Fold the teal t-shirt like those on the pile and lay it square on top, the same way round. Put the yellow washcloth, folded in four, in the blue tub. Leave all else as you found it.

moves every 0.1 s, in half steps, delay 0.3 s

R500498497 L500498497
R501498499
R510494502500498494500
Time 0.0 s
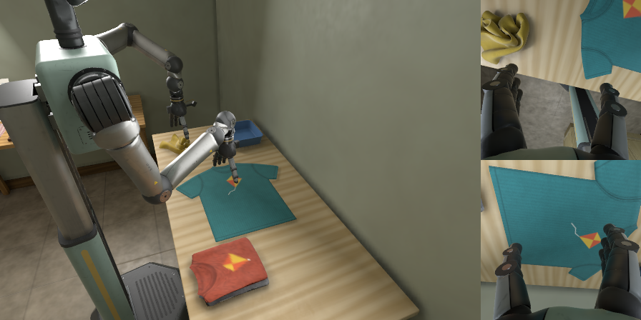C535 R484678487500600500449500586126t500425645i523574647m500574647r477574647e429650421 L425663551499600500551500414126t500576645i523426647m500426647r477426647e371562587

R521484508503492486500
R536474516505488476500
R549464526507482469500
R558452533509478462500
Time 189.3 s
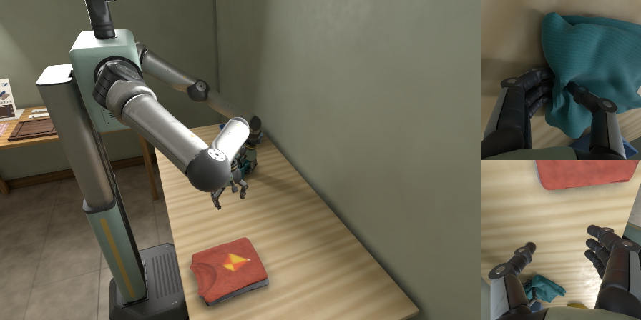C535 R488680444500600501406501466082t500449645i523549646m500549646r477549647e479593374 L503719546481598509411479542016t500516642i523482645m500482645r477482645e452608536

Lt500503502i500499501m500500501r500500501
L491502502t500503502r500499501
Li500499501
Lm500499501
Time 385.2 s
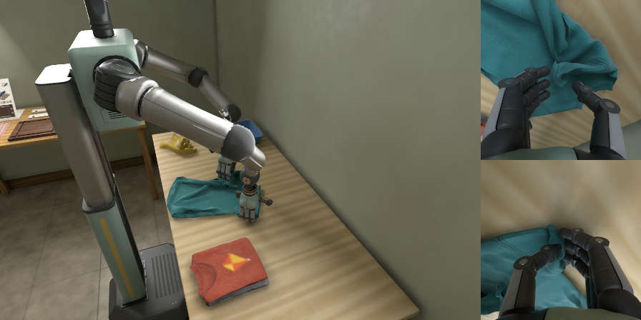C535 R509720460502600505467506406000t500493643i523506645m500512646r477506644e495595404 L485701509500600500549500587036t500528645i523474647m500474647r477474647e449603567

R497484506496496501500 L488486514499516501500e505476517
R495470513494494503500 L484478523500524500500e507462526
R494460517491490502500 L476472527500530500500t500501500i500499500m500499500e503460533
R491456522493484501500 L473470530500534500500
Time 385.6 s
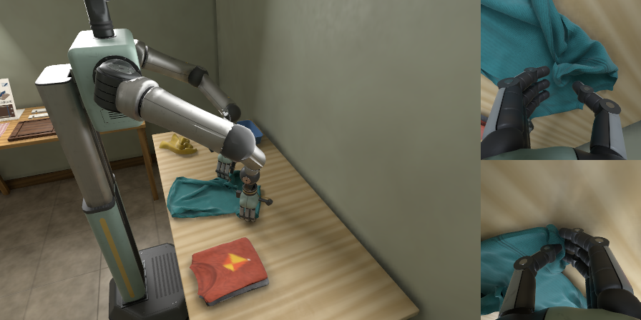C535 R509719460502600504469504405000t500494642i523506645m500512646r477506644e495594405 L484700510500600500554501584036t500528645i523474647m500474647r477474647e449601569

R488456525497482500500 L475472529500534500500e499464531
R488460528500480500500 L473474527500534500500e502458526
R488464528500478500500m500492498 L473478527501534501500i500499500m500499500r500499500e498464527
R487468531500478500500 L473482527501534501500e492476527
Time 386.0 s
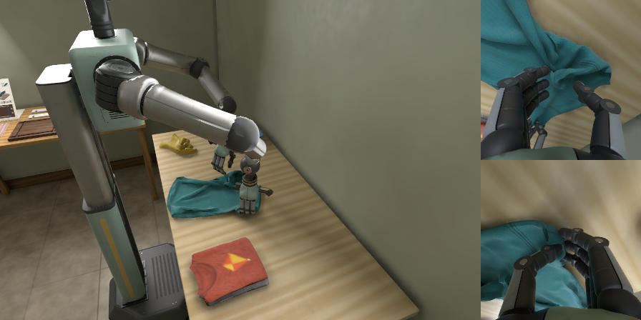C535 R507710464500600500479500402000t500494642i523506644m500512646r477506644e498589409 L479694516500600500573500569038t500529645i523473647m500473647r477473647e449593576

R486472535500478500500t500507497 L472486529500534500500e487480531
R484474536499476501500i500498500 L471490527500534500500
R483478538499472501500r500499500 L471494527500534500500t500501500
R484480539500472500500 L469496529500534500500
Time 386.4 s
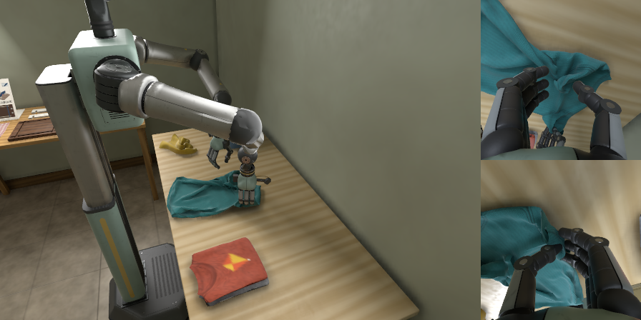C535 R505703471500600500495500400000t500494642i523506644m500512647r477506644e499585413 L474690522500600500588500548038t500529645i523472647m500472647r477473647e448587583

R482482539500472500500t500507497i500498499 L471496527500534500500
R483486540500470500500m500491497r500499500 L469498526500532500500
R484488542500470500500i500498499 L468498524501532501500
R481492542500472500500t500508497r500499500 L466496526501534501500
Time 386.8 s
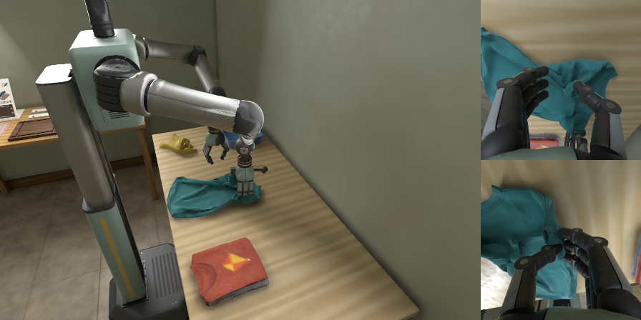C535 R502699479500600499516499401000t500494643i523505645m500512647r477505644e501583420 L468689528500600500597500524039t500529645i523472647m500472647r477472647e444584589

R483496540500474500500 L466496526500534500500i500499500m500499500r500499500
R483502540500472500500r500499500 L465498524500534500500
R481508542501472499500t500508496i500497499 L465498521500534500500
R481512542501474499500m500490497r500498500 L464498523500534500500
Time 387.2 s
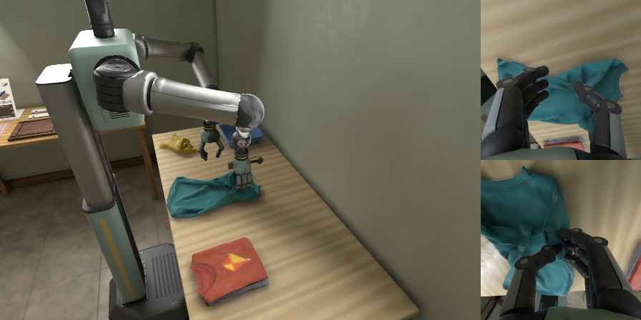C535 R499698488500600499537499407000t500495643i523505645m500512647r477505644e501582429 L461689534499600500600501499039t500530645i523472647m500472647r477472647e440582594

R483514540500474500500 L462498521500534500500
R483516540500474500500 L462498521500534500500
R483516538500474500500m500489496 L462498521500532500500t500501500
R485520533501478499500 L462498521500532500500
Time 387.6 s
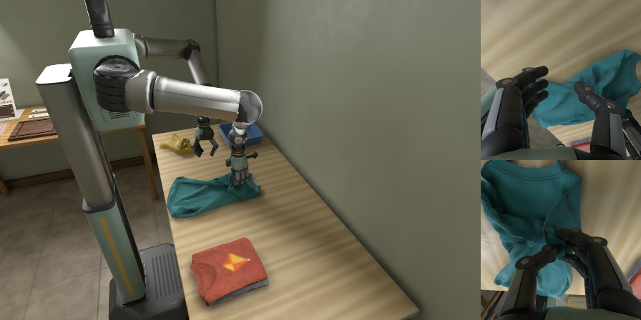C535 R495700497500600500555500416000t500495643i523504644m500512647r477504645e500584438 L454688539499600500596501473040t500530645i523472647m500472647r477472647e436580600

R486522532501482499500 L461498520501532499500e479488522
R488524528500484500500 L464498517501532499500
R489524524500486500500 L465498516501528501500
R491520517500490500500 L473498512501520501500
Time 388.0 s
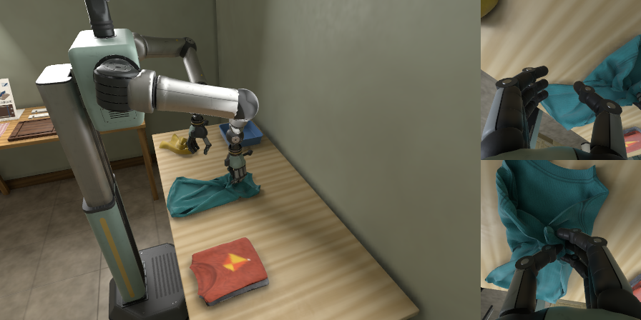C535 R492705505501600500568499427000t500495643i523503644m500512648r477503645e498586447 L446688544500600500587500451041t500530645i523472647m500472647r477472647e431579605

R494514511500492500500 L481498506500514500500
R497506503 L491498502500508500500
R497502500
L497500497
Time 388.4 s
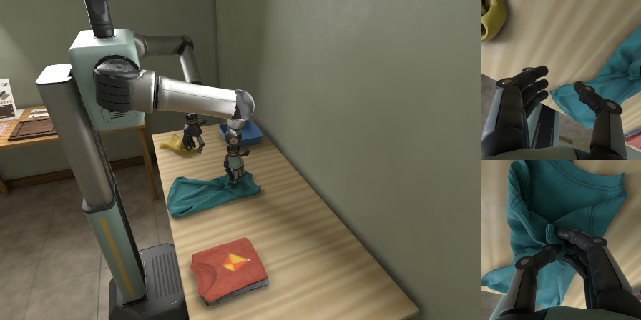C535 R491710510500600499574499433000t500495643i523503644m500512648r477503645e496589453 L440688547500600500577500437041t500530645i523472647m500472647r477472647e427578608

R500498497
hold
hold
hold
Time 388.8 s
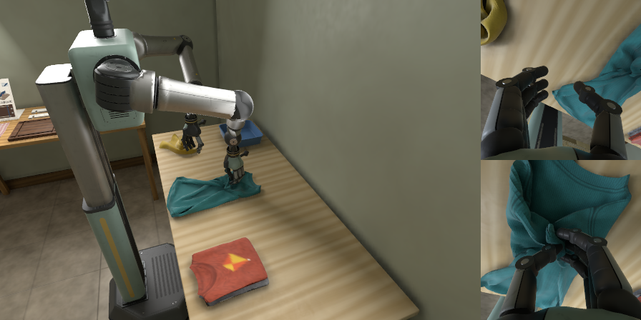C535 R491710510500600499574499433000t500495643i523503644m500512648r477503645e496590453 L440688547500600500577501436041t500530645i523472647m500472647r477472647e427578608

R500498497 L500498497
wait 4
R494506500t500507497i500499500m500490497
R491512502503500500500t500502499i500502501m500493498r500503501
R488508505t500493501i500508502m500499499r500508502
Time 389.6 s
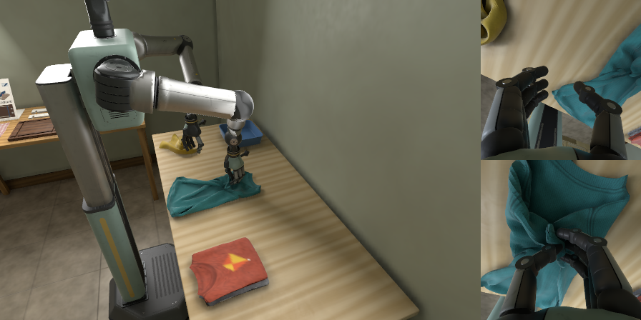C535 R491710510500600500574499433000t500495643i523503644m500512648r477503645e496590453 L440688547500600500577501436041t500530645i523472647m500472647r477472647e427578608

R487502507t500494502i500506502m500498499r500506502
R484498509t500491502i500508502m500501499r500507502
R484496509t500495501i500503500m500500499r500503500
R484494509t500494500i500505500m500504500r500505500
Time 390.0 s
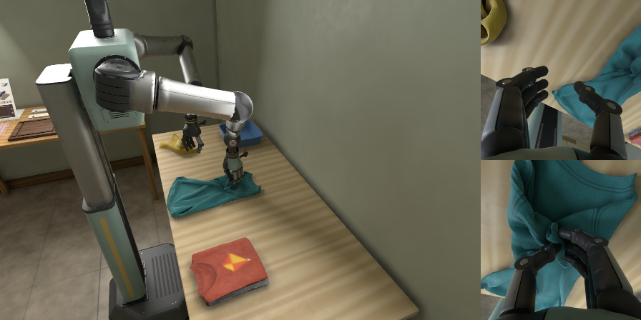C535 R489712511500600501574500433003t500491644i523509646m500511647r477509646e495591454 L440688547500600500577501436041t500530645i523472647m500472647r477472647e427578608

R486492508t500499500i500501500m500501500r500501500
R490490507t500496500i500504500m500504500r500504500
R494488503t500494500i500506500m500506500r500506500
R496486498t500491500i500509500m500510500r500510500
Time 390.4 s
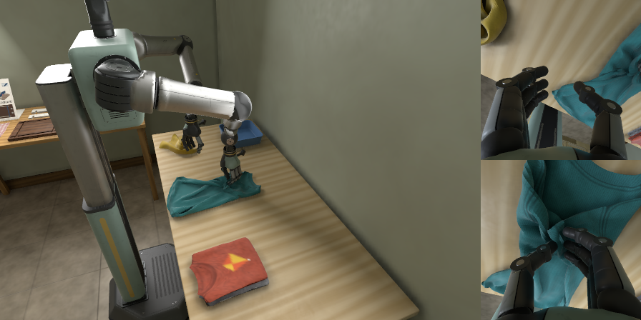C535 R486711514500600501574500433011t500485645i523513646m500513647r477513647e494591456 L440688547500600500577501436041t500530645i523472647m500472647r477472647e427578608

R499486496t500489500i500511500m500511500r500511500
R500484497
R500482497r500505500
R499480499
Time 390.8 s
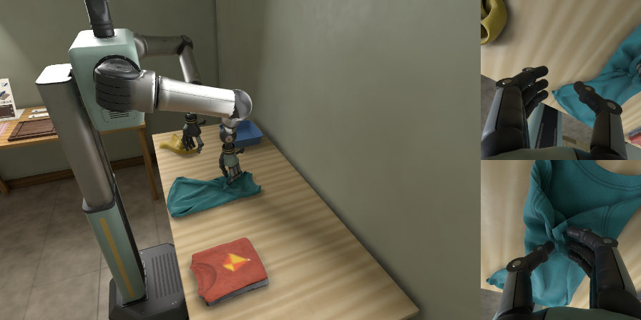C535 R485708514500600501574500433027t500477645i523522646m500522647r477522647e495590456 L440688547500600500577501436041t500530645i523472647m500472647r477472647e427578608

R496480498
R497480497
R500478497
R499476499
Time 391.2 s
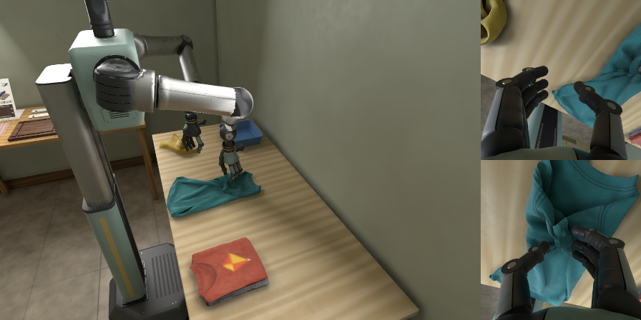C535 R485705514500600501574500433036t500472645i523526646m500526647r477526647e496587455 L440688547500600500577501436041t500530645i523472647m500472647r477472647e427578608

R499478499
R497486497
hold
hold
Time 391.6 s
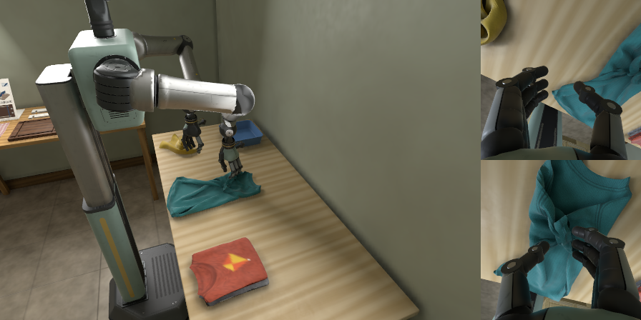C535 R485700514500600501574500433036t500472645i523527646m500526647r477526647e497585455 L440688547500600500577501436041t500530645i523472647m500472647r477472647e427578608

hold
R492490486500504500500 L495500494500502500500
R484482468500510500500t500499500m500501500r500501500 L489504491i500499500m500499500r500499500
R474472448500518500500 L485506487500504500500
R464468435499524501500i500501500 L482508484500506500500
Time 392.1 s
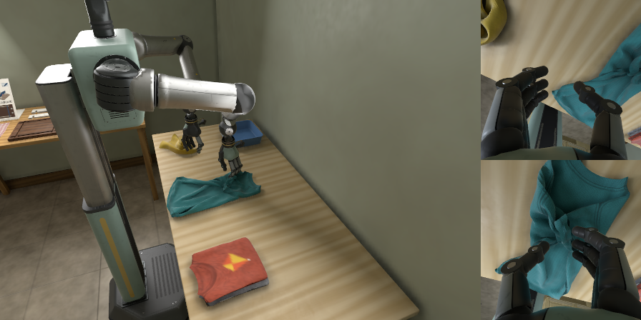C535 R485699514500600501574500433036t500472645i523527646m500526647r477526647e497584453 L440688547500600500577501436041t500530645i523472647m500472647r477472647e427578608

R460470433499526501500 L481508482
R459476435500526500500t500499500m500501500r500501500 L479508484500504500500
R456484437500524500500i500501500e507494458 L481508485500506500500
R451492439499522501500t500499500m500501500 L481510485500506500500
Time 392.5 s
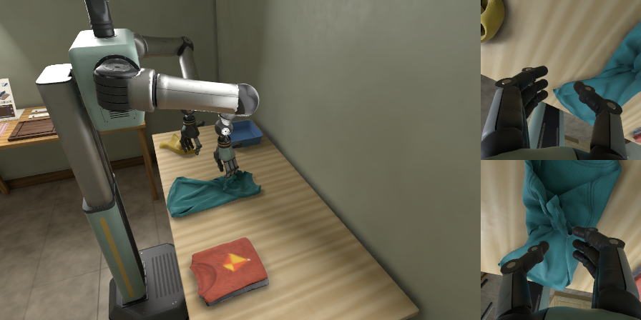C535 R479694503500600500564500423038t500471645i523527646m500527647r477527647e500582443 L437690544499600500574501433042t500530645i523471647m500471647r477471647e428580607

R450496440499518501500 L481510485501506499500
R450500440499514501500t500499500i500501500m500501500r500501500 L481510485501506499500
R448500441500512500500 L481510485500504500500
R446502441500512500500t500499500i500501500m500501500 L479510484500504500500t500501500
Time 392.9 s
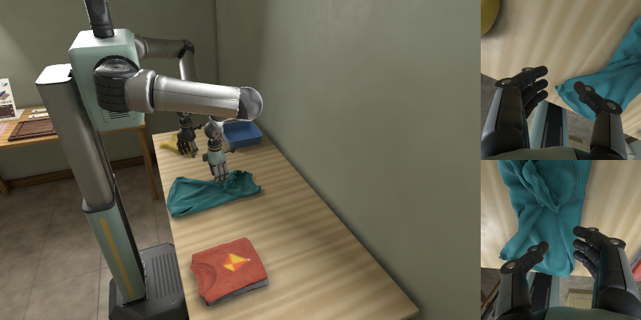C535 R469691490500600500549500413039t500471645i523528646m500528647r477528647e501582434 L433692541499600500572500430042t500530645i523471647m500471647r477471647e430584605

R443506441500512500500 L481508485499506499500
R441508443500512500500t500499500i500501500m500501500r500501500 L481508485500506500500
R440510444500514500500 L481510485500504500500
R440512447500514500500t500499500 L482510484500504500500
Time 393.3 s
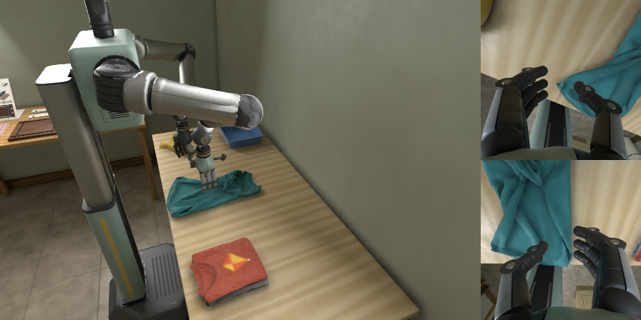C535 R458691477500600500541500409041t500470645i523529647m500529647r477529647e501585427 L429695538500600500569500428042t500531645i523471647m500471647r477471647e431587603

R441516451499512501500 L482508487500506500500e497520494
R448518458499510501500 L485508490e496518496
R459516467500508500500e486536485 L488506492500502500500e499510496
R470512476499506499500e485540475 L490504493500502500500
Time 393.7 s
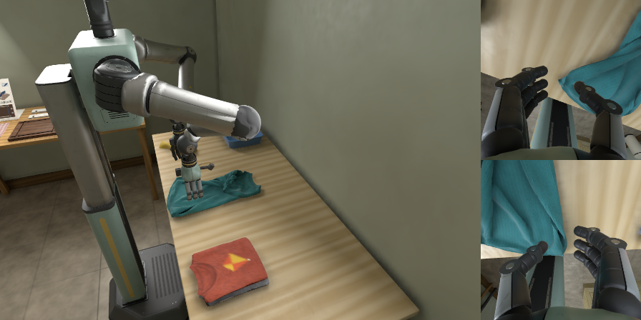C535 R446694465500600500531500405042t500469645i523529647m500529647r477529647e499593423 L425697535500600500566500425042t500531645i523471647m500471647r477471647e431591601

R482504487
R493500495
hold
hold
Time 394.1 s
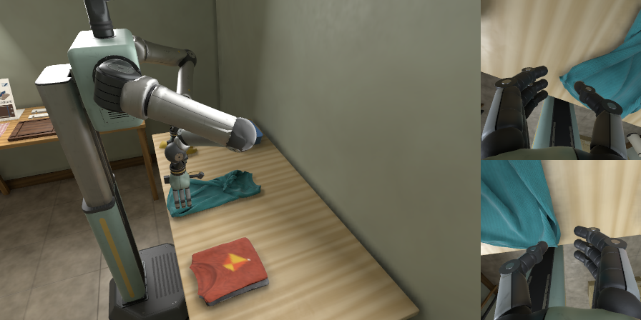C535 R438697459500600499526500403042t500469645i523529647m500529647r477529647e496600420 L423698534500600500565500424042t500531645i523471647m500471647r477471647e432593599

hold
hold
R497500500
hold
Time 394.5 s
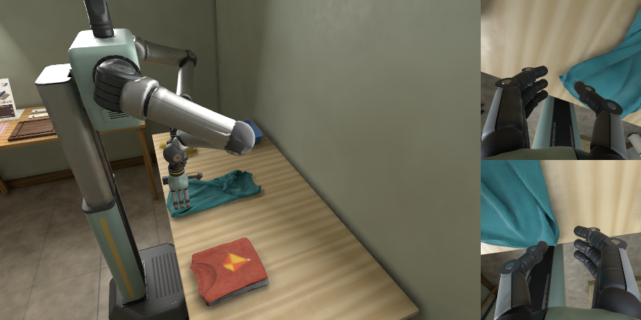C535 R438697459500600499526499403042t500469645i523529647m500529647r477529647e496600420 L423698534500600500565500424042t500531645i523471647m500471647r477471647e432593600

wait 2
L495506491499504499500
L489514483497508497500
L485522473497514497500
L484530468496516496500e489538491
L485534473493518495500e474538502
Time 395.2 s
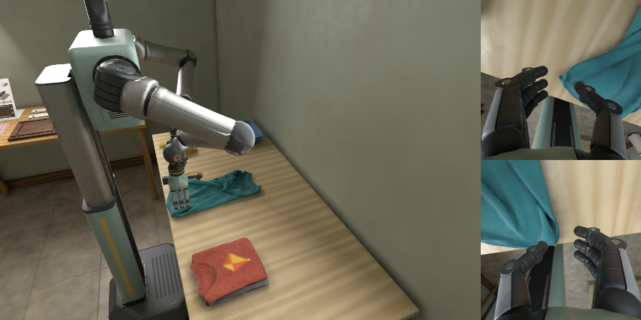C535 R438697459500600499526499404042t500469645i523529647m500529647r477529647e496600420 L423699533500600499563499422042t500531645i523471647m500471647r477471647e432594599

L488536481494518497500e466538510
L493538490496514496500e461536511
L496540496497508497500e467528511
L497538500499504499500
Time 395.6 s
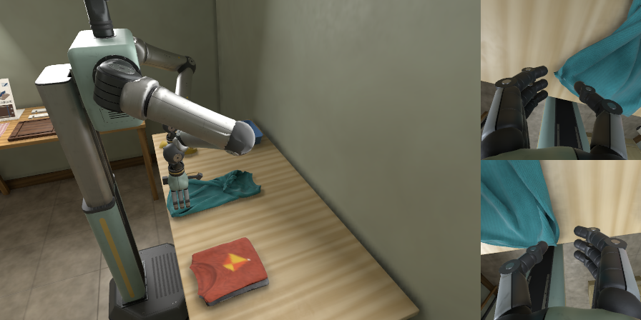C535 R438697459500600499526499404042t500469645i523529647m500529647r477529647e496600420 L420706527503600496553495415042t500531645i523471647m500471647r477471647e428603598

L499534499
L499528499
L499520499
L497510500
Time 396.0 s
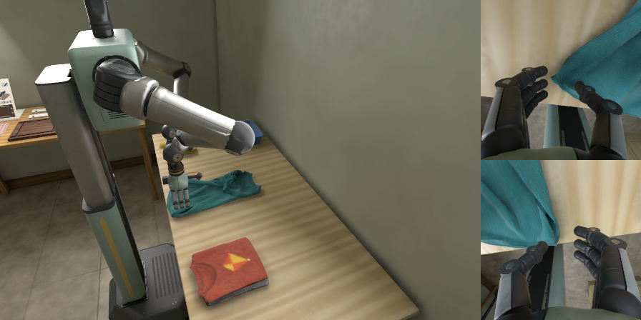C535 R438697459500600499526499404042t500469645i523529647m500529647r477529647e496600420 L420715526503600494548493412042t500531645i523471647m500471647r477471647e423608598

hold
hold
L499498499
hold
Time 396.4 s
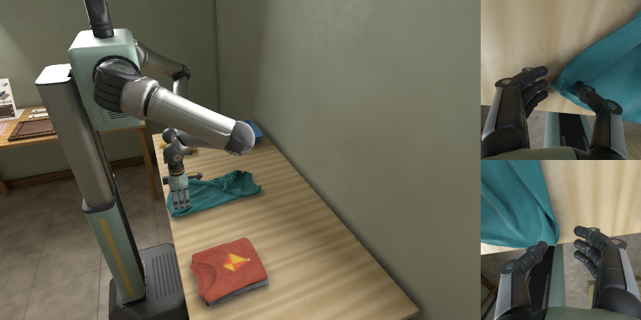C535 R438697459500600499526499403042t500469645i523529647m500529647r477529647e496600420 L420719526503600494548493412042t500531645i523471647m500471647r477471647e422609598

L499502499
L499506499
L499508499
L499508499
L499506499
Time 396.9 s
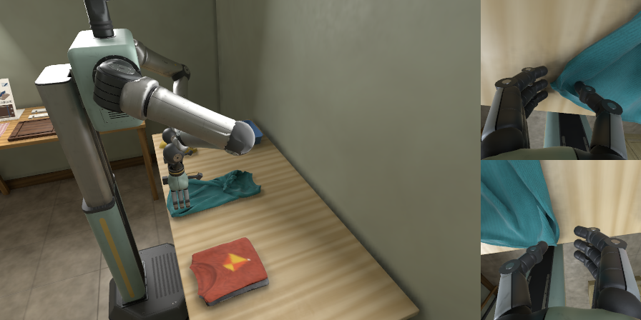C535 R438697459500600499526499404042t500469645i523529647m500529647r477529647e496600420 L420719526504600494548493413042t500531645i523471647m500471647r477471647e422610598

L499504499
hold
hold
hold
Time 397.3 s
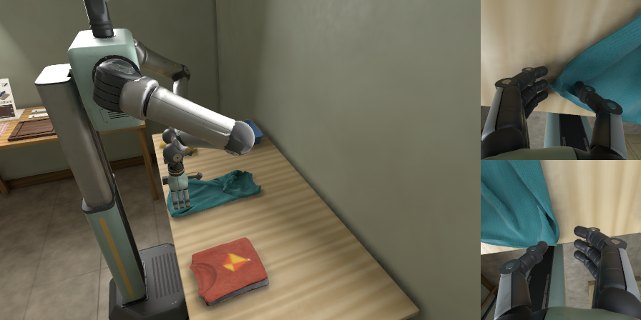C535 R438697459500600499526499404042t500469645i523529647m500529647r477529647e496600420 L420719526503600494548493412042t500531645i523471647m500471646r477471646e422610597

Lt500499499
Lt500495499i500502500m500502500r500502500
L499502499t500491498i500504499m500504499r500504499
Lt500487497i500507499m500507499r500507499
Lt500488497i500507499m500507499r500507499
L500502500t500505501i500499501m500499501r500499501
L500502500t500505502i500498501m500498501r500498501
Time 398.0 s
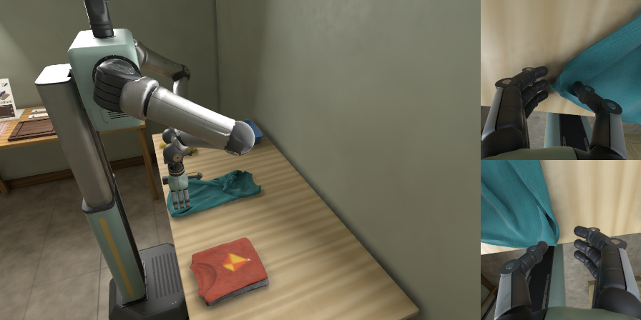C535 R438697459500600499526499403042t500469645i523529647m500529647r477529647e496600420 L420719526503600494548493412035t500526644i523473646m500473646r477473646e422610597

Lt500501502i500500501m500500501r500499501
L499504501t500495499i500502500m500501500r500501500
Lt500496499i500501500
Lt500494499i500503500m500502500r500502500
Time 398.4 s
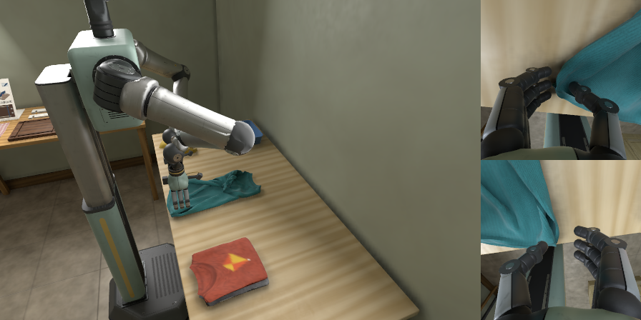C535 R438697459500600499526499404042t500469645i523529647m500529647r477529647e496600420 L420719525503600494548493413030t500524644i523477646m500477646r477477646e422610598

Lt500495499m500502500r500502500
Lt500492498i500504500m500504500r500504500
L500502497t500492497i500505499m500505499r500505499
Lt500492497i500505499m500505499r500505499
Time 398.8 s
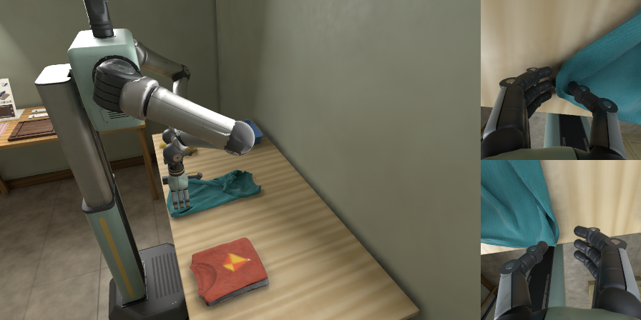C535 R438697459500600499526499404042t500469645i523529647m500529647r477529647e496600420 L419719526503600494548493412023t500519643i523478646m500478646r477478645e422610598

Li500505499m500505499r500504499
L499502499r500503500
Lt500498500
L499502499t500500502i500500501m500501501
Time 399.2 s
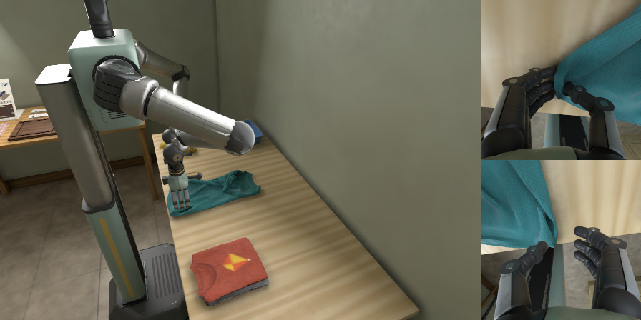C535 R438697459500600499526499403042t500469645i523529647m500529647r477529647e496600420 L420720526503600494548493413010t500511641i523483645m500483645r477483645e422610597

Lt500502502i500499501m500499501r500499501
L499504499t500503502
L499504499t500503502m500499501
Lt500502501
L499502499t500501501
Lt500497499i500501501m500501501r500501501
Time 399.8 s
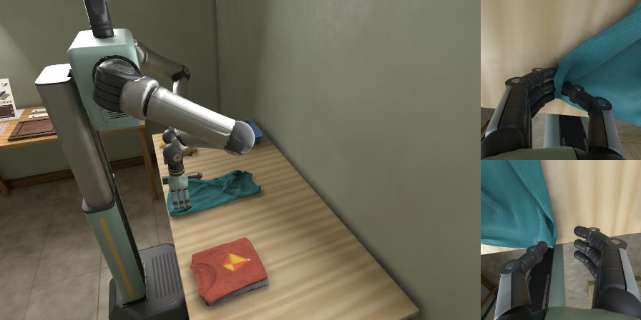C535 R438697459500600499526499404042t500469645i523529647m500529647r477529647e496600420 L420720526503600494548493412009t500512643i523486645m500485645r477485645e422610597

Lt500493498i500503500m500504500r500503500
Lt500493497i500504499r500504499
Lt500493497i500504499m500504499r500504499
Li500503499m500504499r500503500
hold
L499504499i500502500r500502500
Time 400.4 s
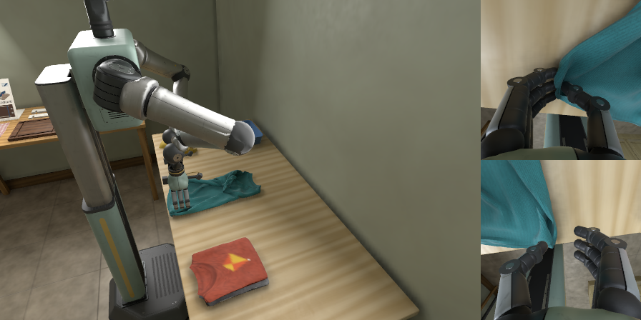C535 R438697459500600499526499403042t500469645i523529647m500529647r477529647e496600420 L420720526503600494548493412003t500508642i523489645m500487645r477488644e422610597

Lt500495498
L499502499
hold
Lm500505500r500501500
Li500501500
hold
Lt500494498
Lr500501500
Li500501500
hold
R497500500501502499500 L499502499i500502500m500506499r500501500
R499500499503506500500 L496494496501502501500t500493498
R497498497501512501500t500499500i500501500m500501500r500501500 L492486491504504502500r500502500
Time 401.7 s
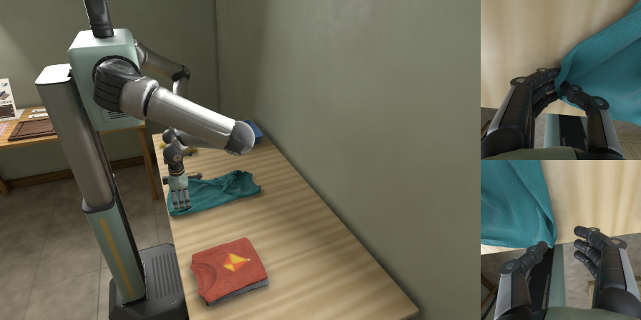C535 R438697459500600499526499404042t500469645i523529647m500529647r477529647e496600420 L420720526503600494548493412002t500507642i523492645m500487645r477491645e422610597

R497496497500520500500 L491474484506506503500t500493497i500502499m500507498
R497498497500524500500 L488466481507508505500t500492496m500508498r500503499
R497498497501526501500 L485466478507510502500i500502499
R499498496501526501500 L485470475506512500500
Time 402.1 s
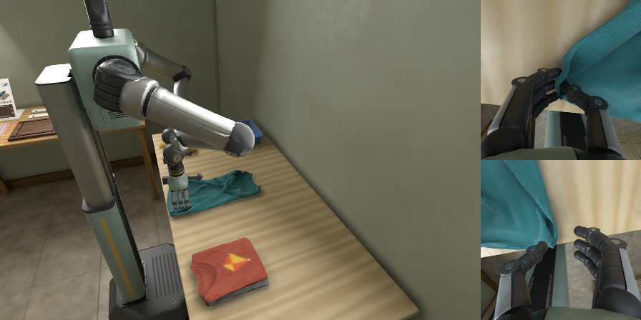C535 R437697459499600500517500402043t500469645i523530647m500530647r477530647e495600419 L419717524502600496546496411002t500507643i523493645m500487646r477492645e425610595

R496498496501526501500 L484472471503516500500
R497498497503526500500 L486474470501518501500
R497498497503526500500 L487478468501518501500
R497498497500526500500t500499500i500501500m500501500r500501500 L490484466500518500500
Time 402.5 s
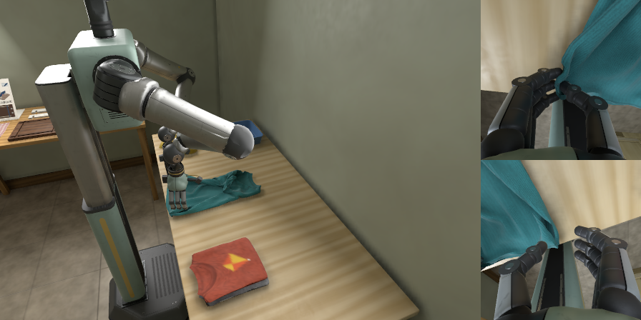C535 R437697458498600501498501400044t500468645i523530647m500530647r477530647e495601415 L416710519501600499537499407002t500507643i523494644m500487647r477493644e431611588

R496498496500526500500 L492490461500520500500
R497498497501526501500 L496496460500522500500
R497498497501528501500 L500498459500522500500
R497498497501526501500t500499500 L503498459500522500500
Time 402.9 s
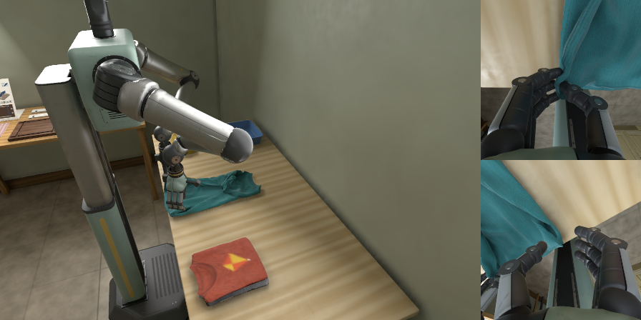C535 R437696457499600502479502402045t500468645i523530647m500530647r477531647e494601412 L414707512500600500524500403002t500506643i523494644m500487647r477493644e437613579

R496498498501526501500 L504498461500522500500
R496498498500526500500 L506502462500522500500
R496498496500526500500 L507510466500522500500
R497498497501526501500i500501500m500501500r500501500 L507516472500522500500
